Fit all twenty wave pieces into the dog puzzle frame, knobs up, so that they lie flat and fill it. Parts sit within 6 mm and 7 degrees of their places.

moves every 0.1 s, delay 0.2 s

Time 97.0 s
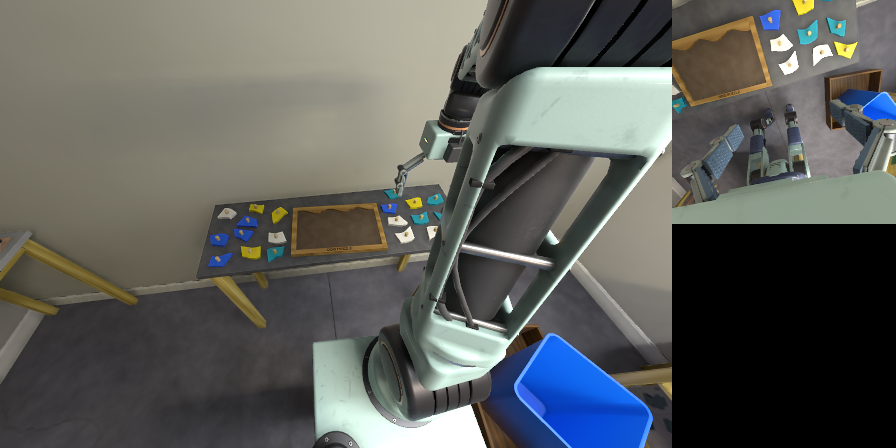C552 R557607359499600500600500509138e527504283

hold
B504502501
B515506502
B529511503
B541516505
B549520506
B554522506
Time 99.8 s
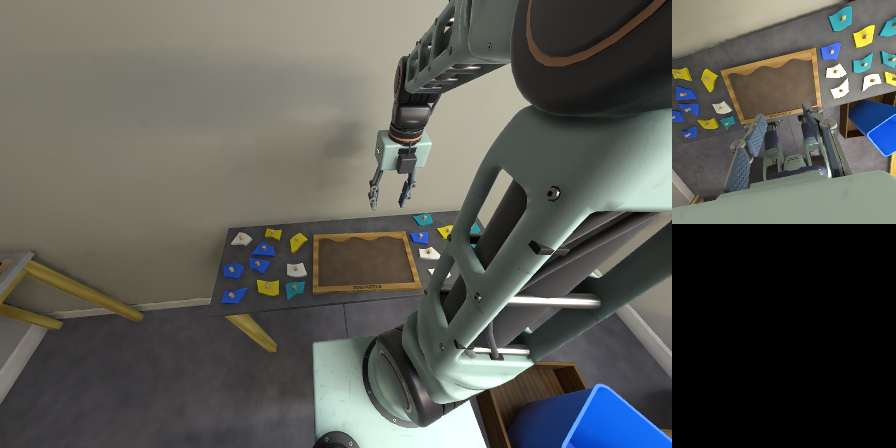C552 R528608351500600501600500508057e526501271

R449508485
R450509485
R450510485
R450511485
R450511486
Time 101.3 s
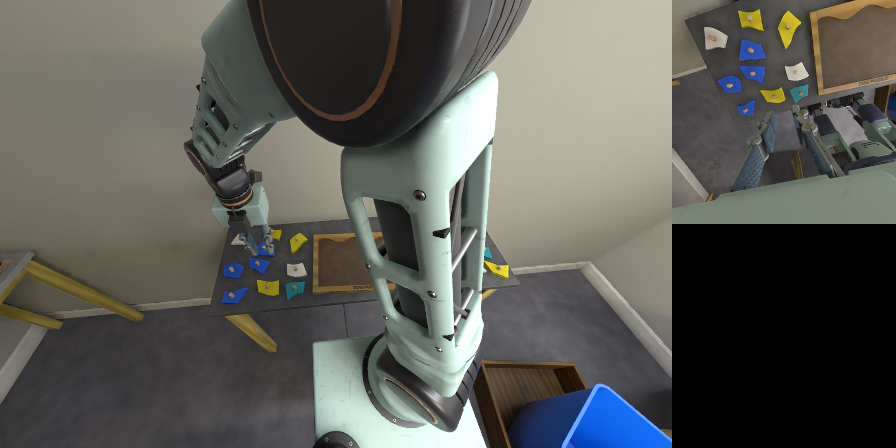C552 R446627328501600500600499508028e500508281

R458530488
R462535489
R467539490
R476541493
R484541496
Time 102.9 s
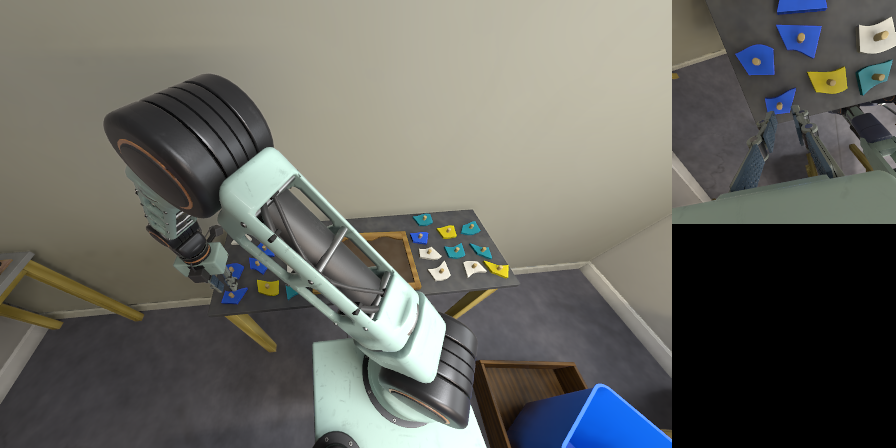C552 R414663319500600500600500508028e468530290

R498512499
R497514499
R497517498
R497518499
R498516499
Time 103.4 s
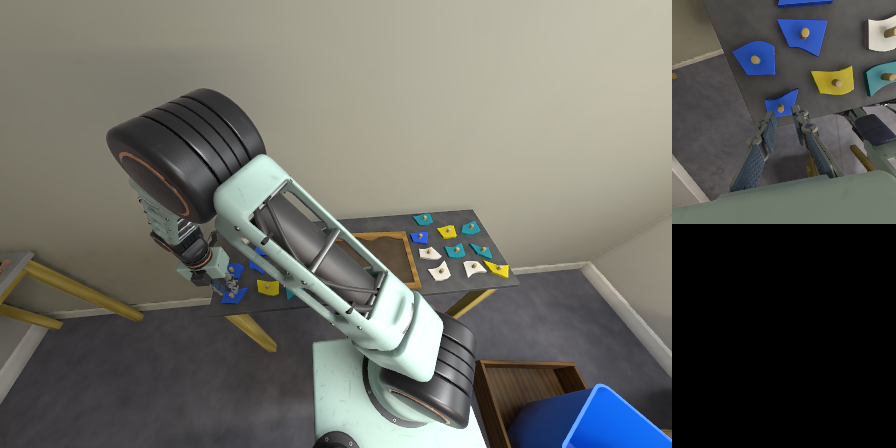C552 R413669319500600500600500508028e466533291

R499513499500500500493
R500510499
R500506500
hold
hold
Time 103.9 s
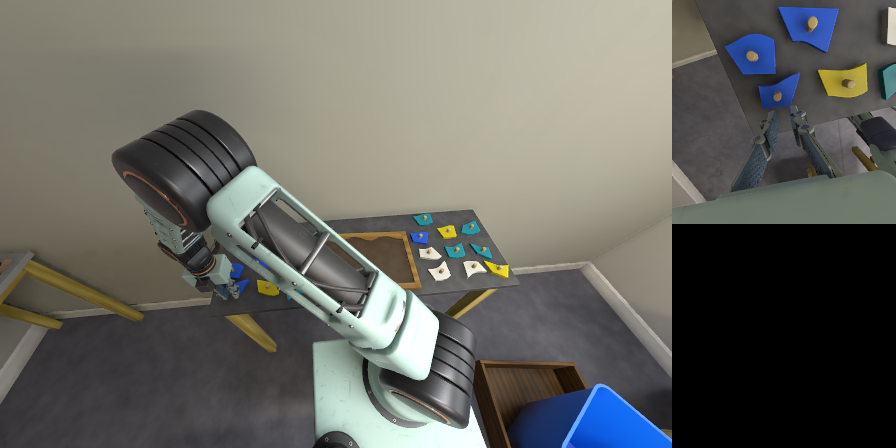C552 R413676318500600500600500508021e462538293

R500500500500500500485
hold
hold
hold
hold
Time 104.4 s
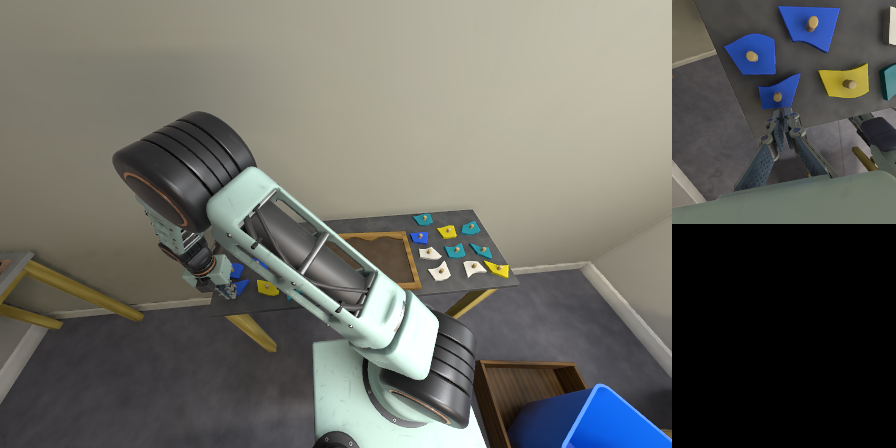C552 R413677318500600500600500508004e462539293

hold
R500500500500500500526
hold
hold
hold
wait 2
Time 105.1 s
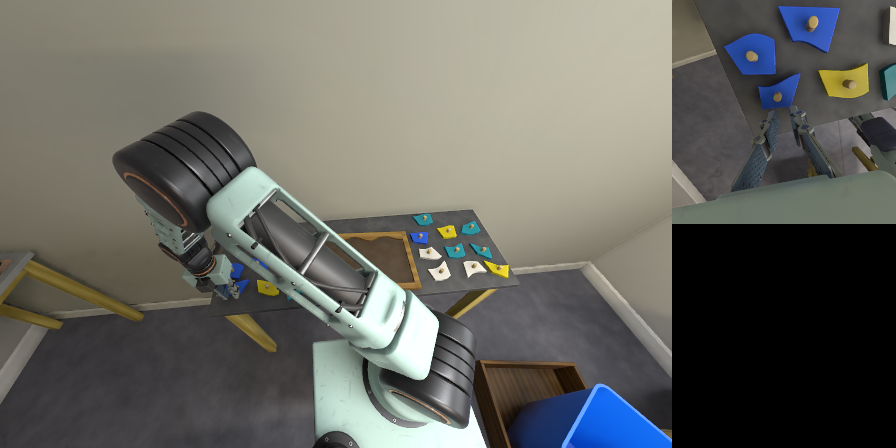C552 R413677318500600500600500508028e462539293

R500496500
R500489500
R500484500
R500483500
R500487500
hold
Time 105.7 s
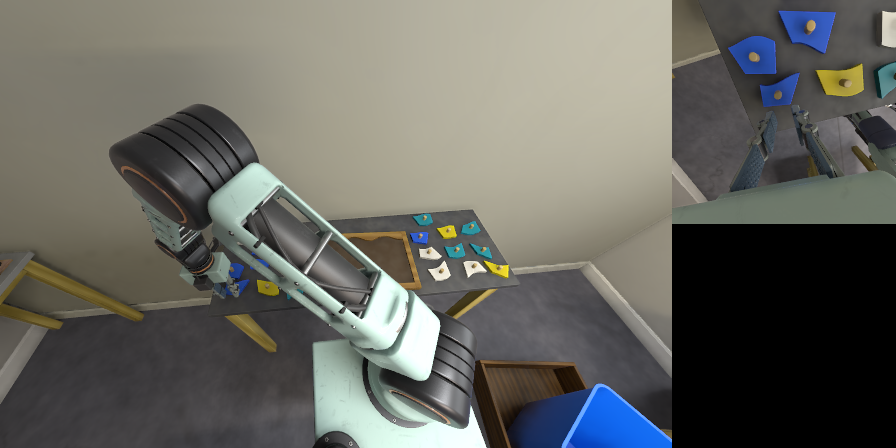C552 R413673318500600500600500508028e463536292

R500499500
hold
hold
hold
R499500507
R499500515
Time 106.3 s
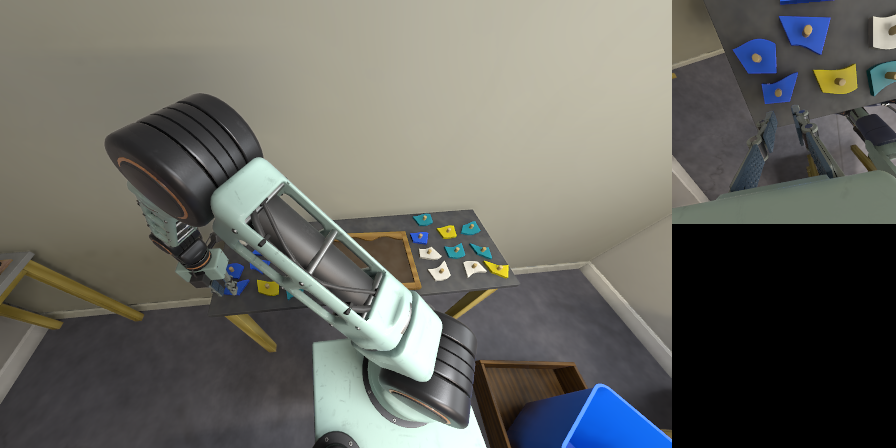C552 R413669318500600500600500508028e465534291

R499500518
R499500516
R499500509
hold
hold
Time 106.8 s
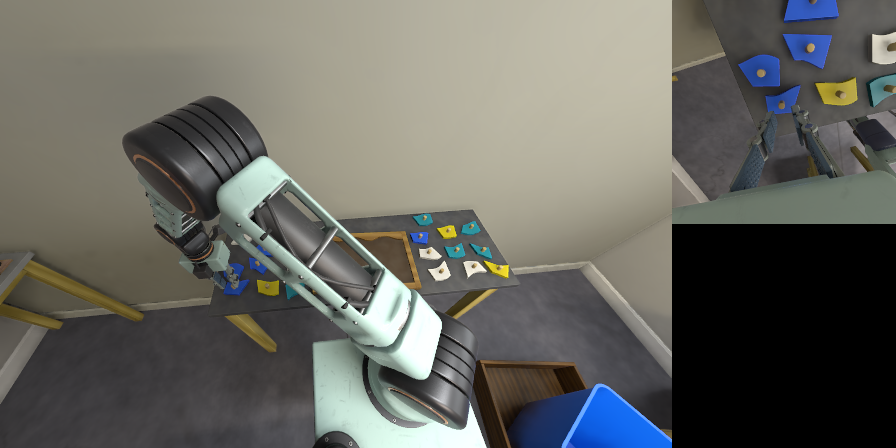C552 R412669325500600499600500509028e465536295

hold
hold
R501504500
R501509500
R501514500
R500515500500500500493
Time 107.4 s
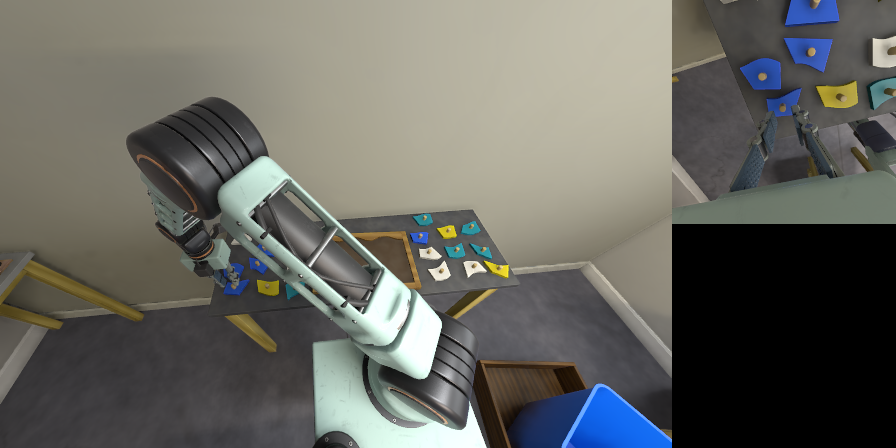C552 R412669326500600500600500508028e465537295

R500513500
R500509500
R500504500
R500501500
R500500500500500500485
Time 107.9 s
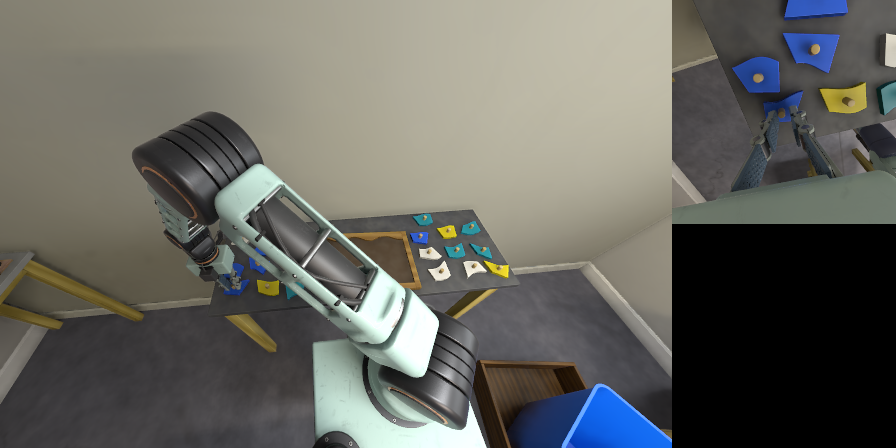C552 R412677325500600500600500509021e462541297

hold
hold
hold
hold
hold
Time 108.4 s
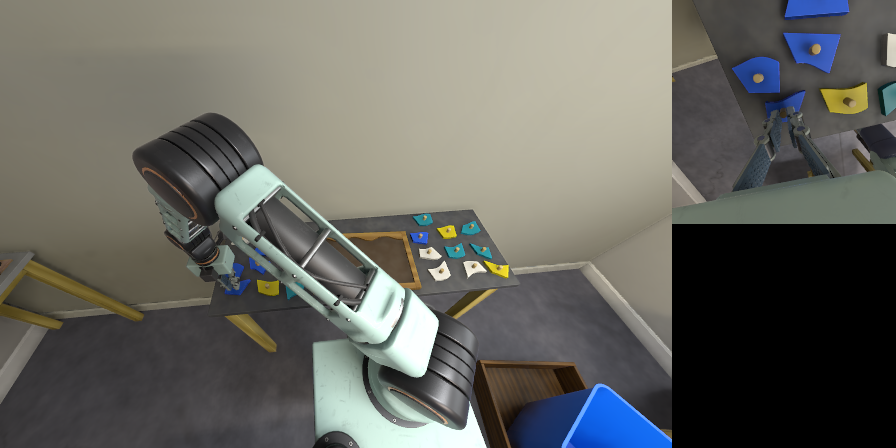C552 R412677326500600500600500509012e462541297

hold
hold
R500493500
R501485500
R507475501
R515470502
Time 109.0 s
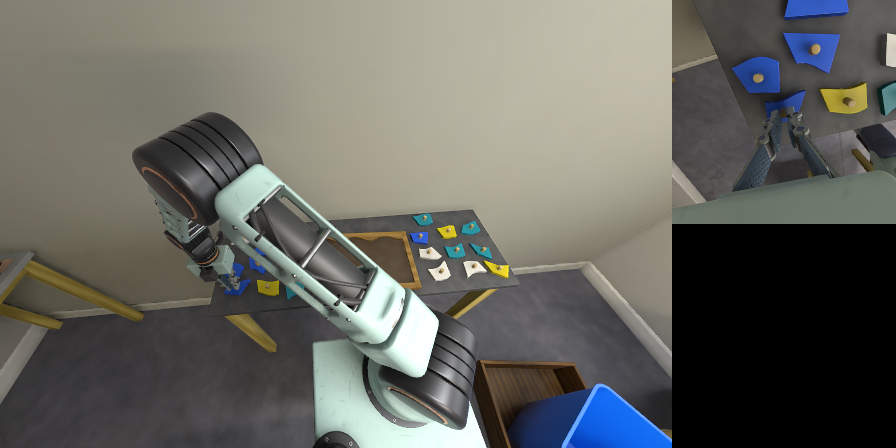C552 R412676325500600500600500509011e463540296

R529471503500499500500
R541477503
R548484503500498500500
R550489503500497499500
R551494503499497499500
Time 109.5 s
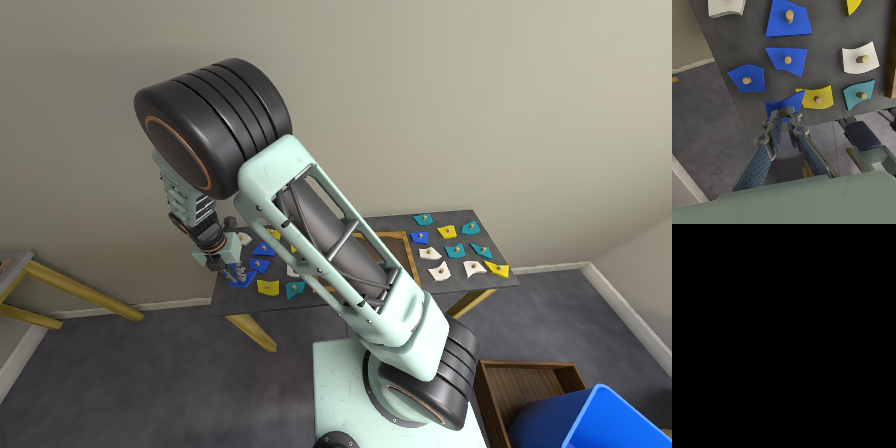C552 R424662327499600500600501509011e474527294

R552497504499498499500
R553499504500498499500
R551500504500497499500
R550501504500497499500
R552502504500498499500
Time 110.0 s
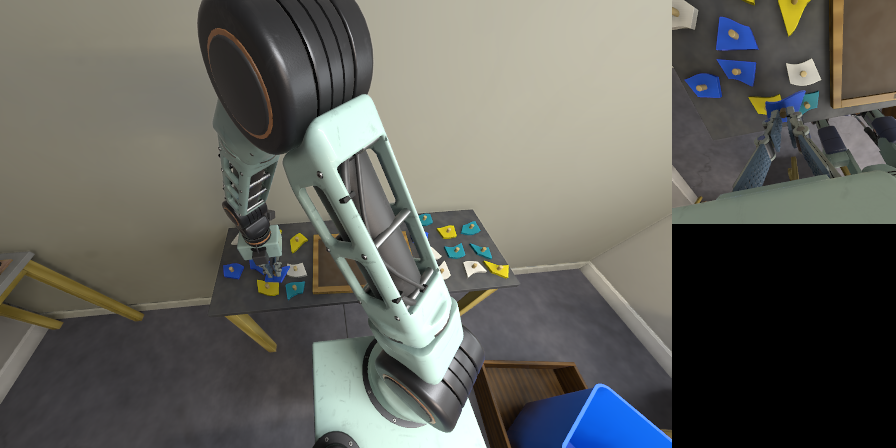C552 R450659328499600500599501513011e490517295

R551505503500498500500
R550508503500497500500
R543512504
R535515503
R521516501
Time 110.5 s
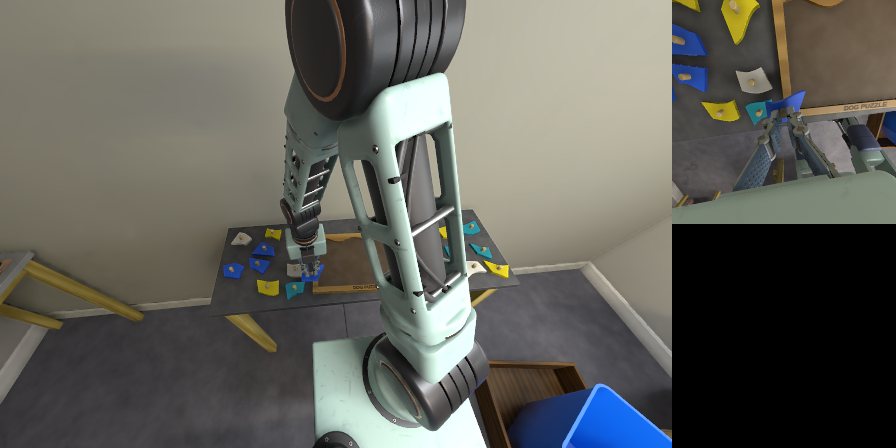C552 R480661330499600500598501519011e503513298

R507515500
R501511499
R500506500
hold
hold
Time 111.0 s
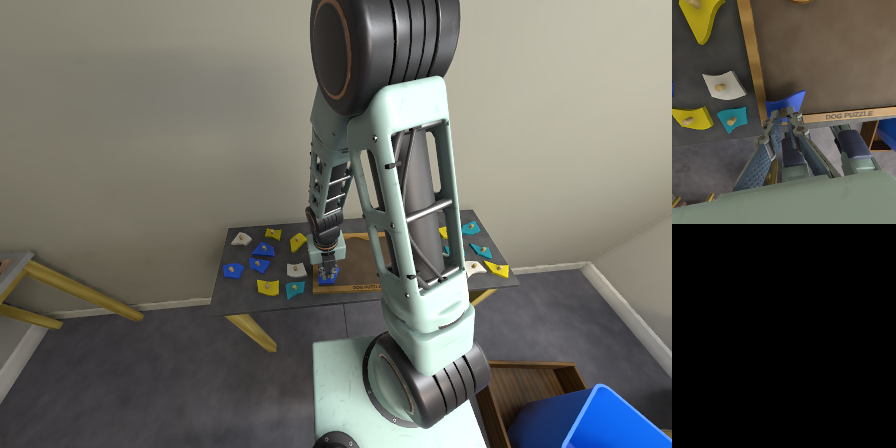C552 R490669331500600500598500519011e505516305

hold
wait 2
R500502500
R499504501500499500500
R499506501
R499506500
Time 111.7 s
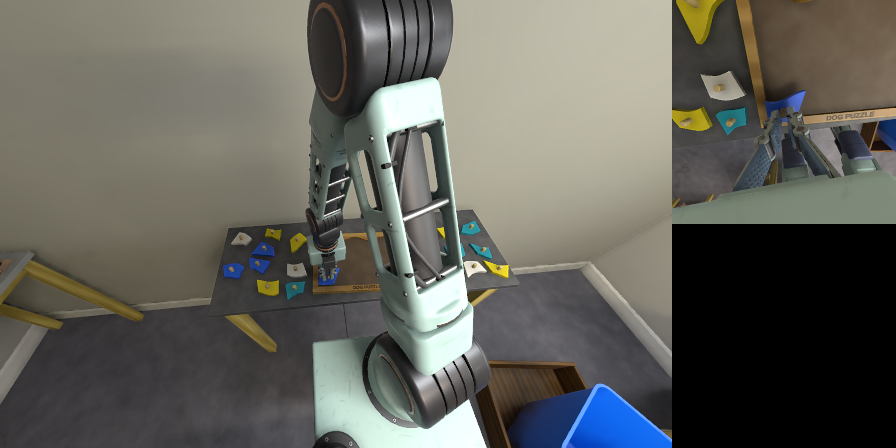C552 R490670331500600500598500519011e505517305

R499506499
R499506499
R499505499
R499504499
hold
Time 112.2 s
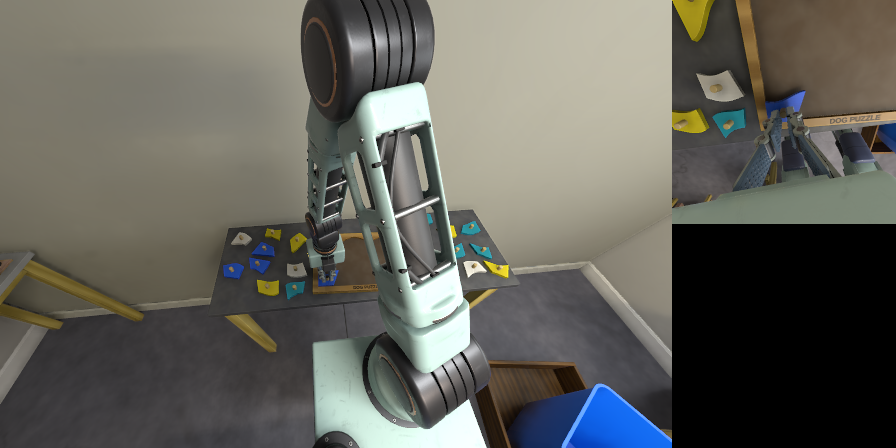C552 R490673331500600500598500520011e503519308

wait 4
R500500499
hold
hold
R500500499499500500510
hold
hold
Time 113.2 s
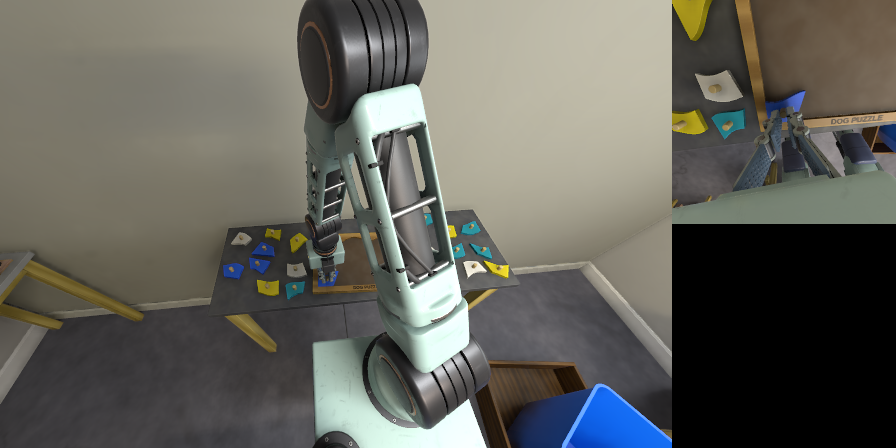C552 R490674331500600500598500520011e502520308

hold
R500496500500500500507
R500489500
R496483501
R489480501
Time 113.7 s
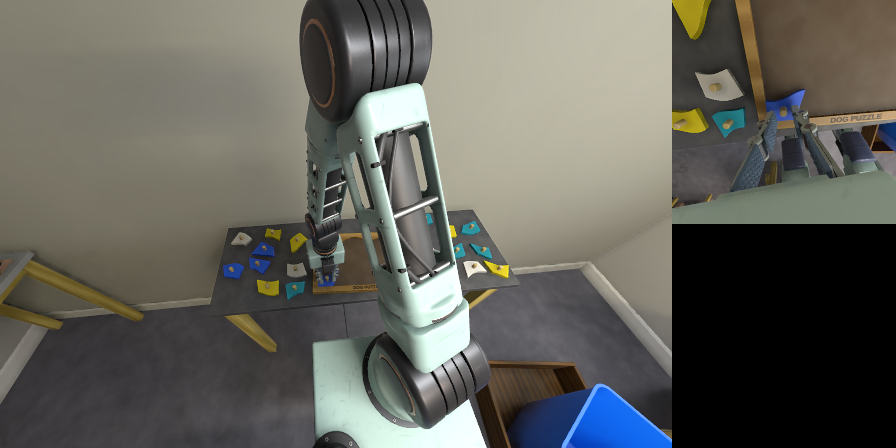C552 R490673330500600499598500520028e503519308

R476481503
R461484505
R451489506
R448494507
R448497507
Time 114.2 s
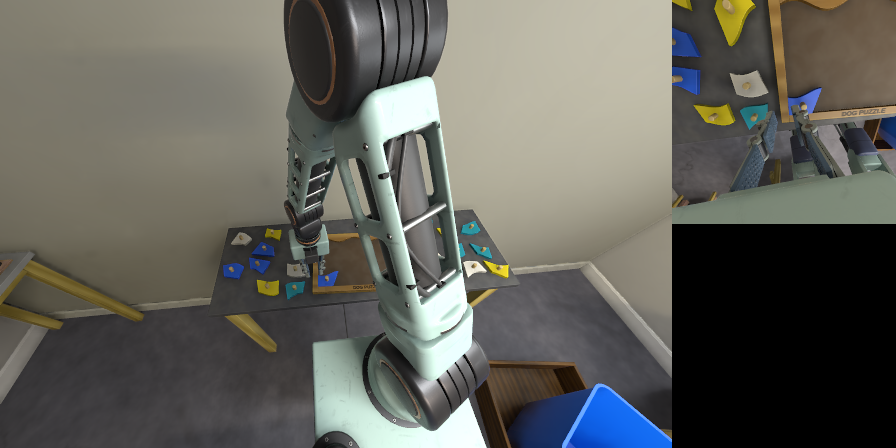C552 R477663332500600500598500520028e501515300

R448498506
R446499506
R447500506
R448501506
R447502507
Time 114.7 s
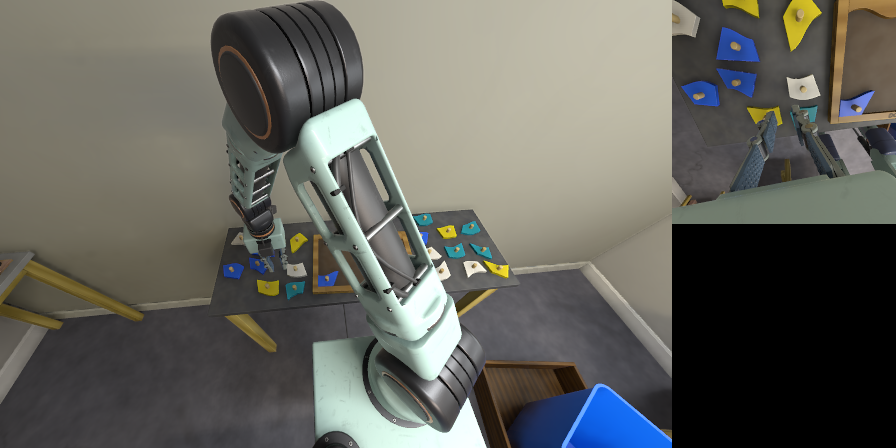C552 R448661335501600499598500520028e488521300

R446503507
R447505507
R451507506
R454509505501500501500
R464511504
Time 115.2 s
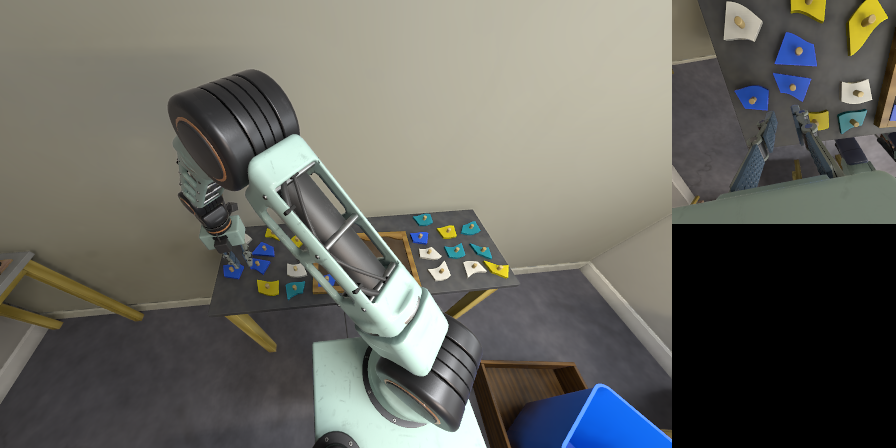C552 R419663339501600499598499520028e473533301

R478512503
R490511502
R497507501
R499503500
hold
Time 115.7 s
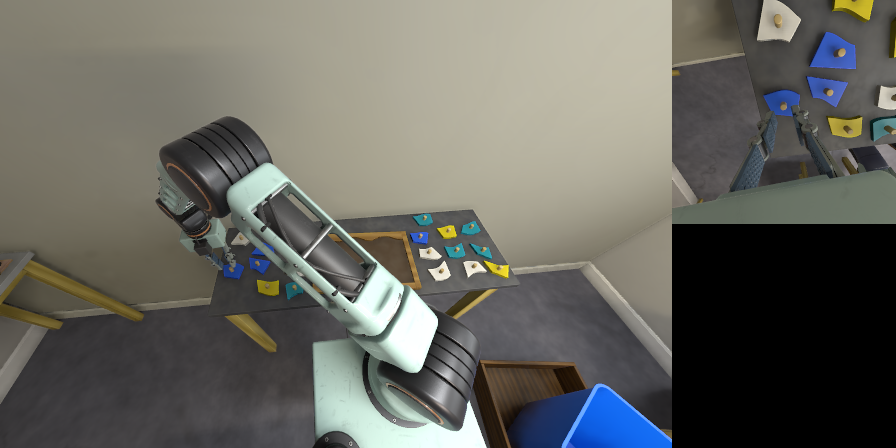C552 R406669341501600500598500520028e463545303

hold
hold
R500500500
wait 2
R501505500
R501509501
R501513501
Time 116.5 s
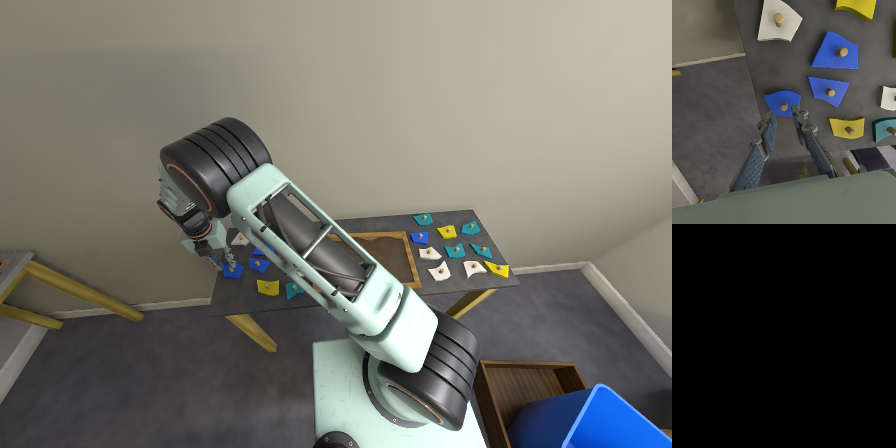C552 R405669341500600500598500520028e463545303

R500514501500500500493
R500513500
R500509500
hold
R500501500
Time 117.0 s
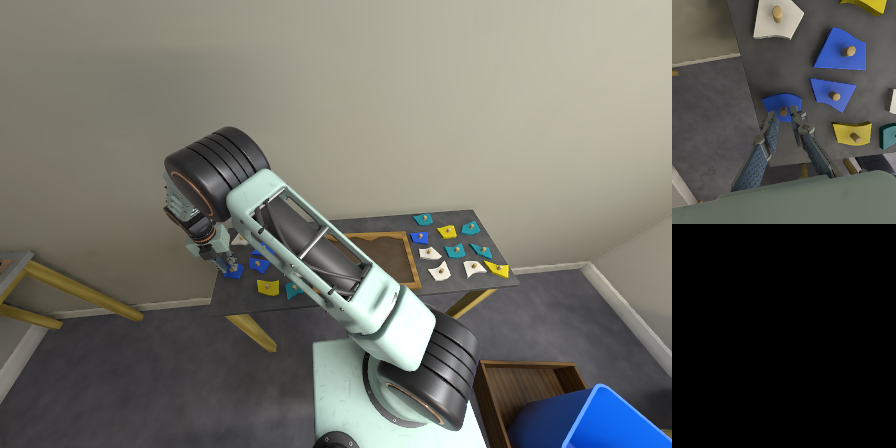C552 R406675341500600500598500520022e461549304

hold
R500500500500500500485
hold
hold
hold
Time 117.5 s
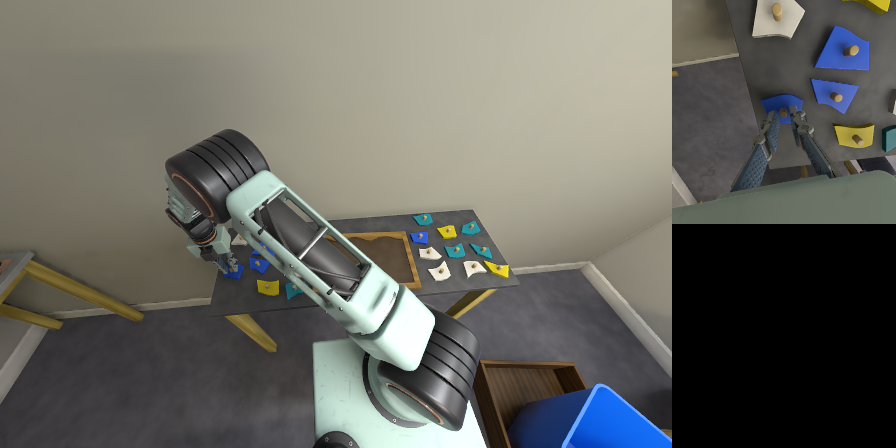C552 R406677341500600500598500520016e461549304

hold
hold
hold
hold
R500492500
R502483500
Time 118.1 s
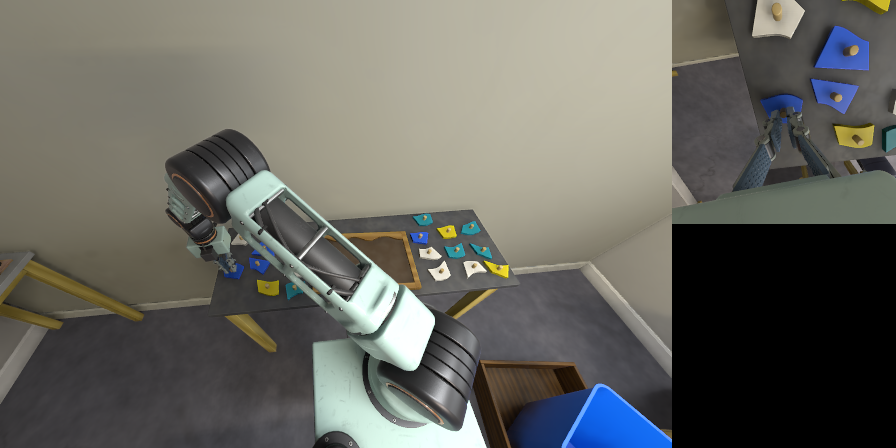C552 R406677341500600500598500520011e461549304

R510473500
R521469500
R536471499
R548477498
R553484497499499499500
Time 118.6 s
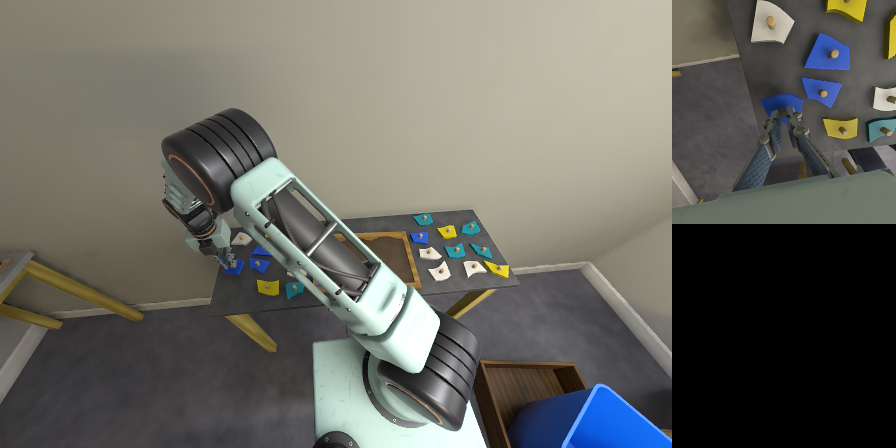C552 R410666341500600500598500520011e466540302

R555488497499498499500
R554492498500497499500
R556493498500497499500
R556495498500497499500
R556496498
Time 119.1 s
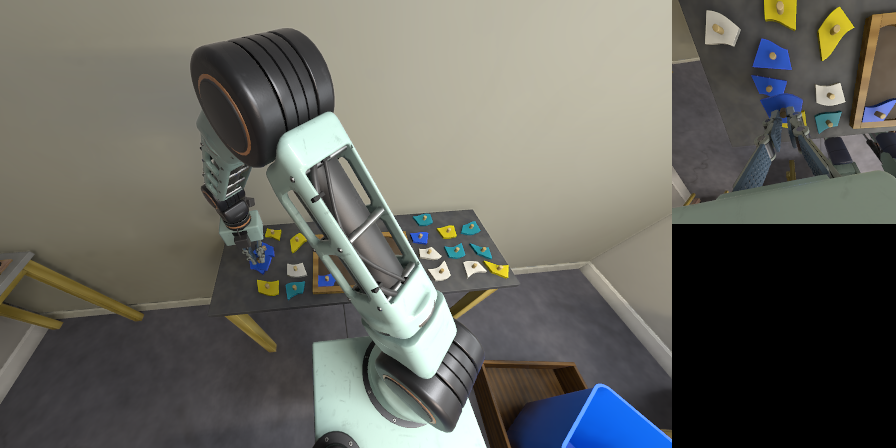C552 R435658340499600500598501522011e483524300

R556497497499498499500
R555498497499497499500
R555499498500497499500
R555499498500497499500
R556500497500497499500
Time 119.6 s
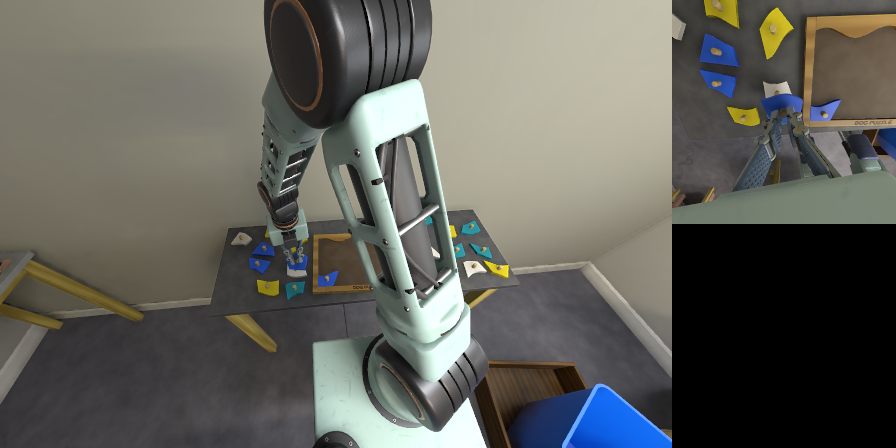C552 R469656338499600500596501528011e500514298

R556500497500497499500
R556501498
R555501498500498500500
R555502498499497500500
R556502497500497499500
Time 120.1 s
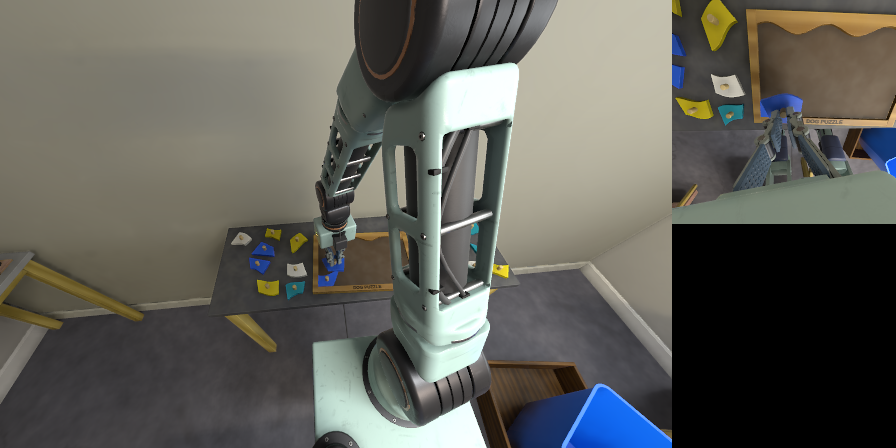C552 R496656337500600500595500532011e515510296

R556504498500497499500
R555505498500497499500
R555507498
R555509497500499499500
R550513498500499499500
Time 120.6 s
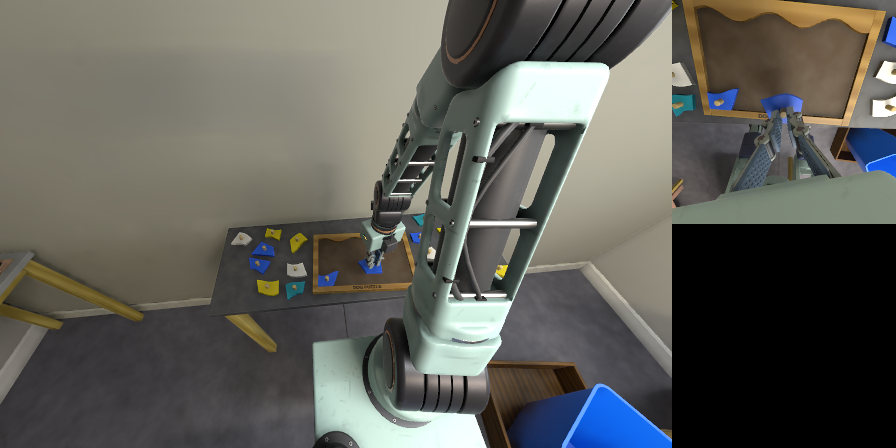C552 R529658335499600500593501537011e530509297

R543517499500499499500
R528519500
R513518499
R503512500
R500507501
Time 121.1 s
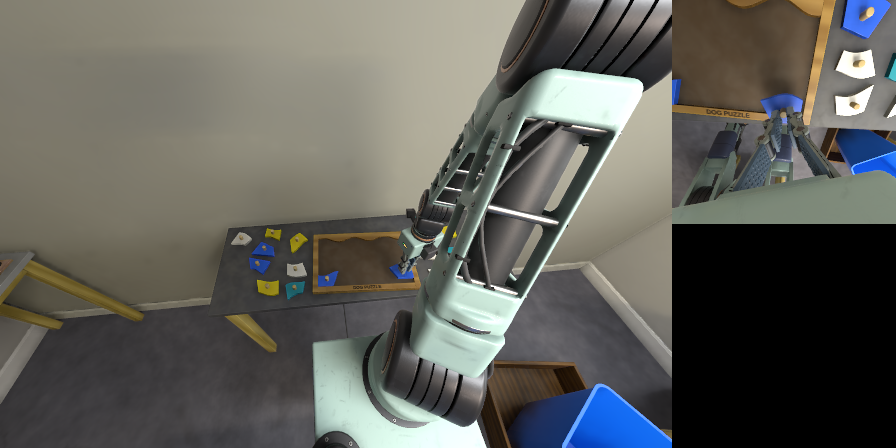C552 R553666334499600499592501539011e545514303

hold
hold
hold
hold
hold
R502502501
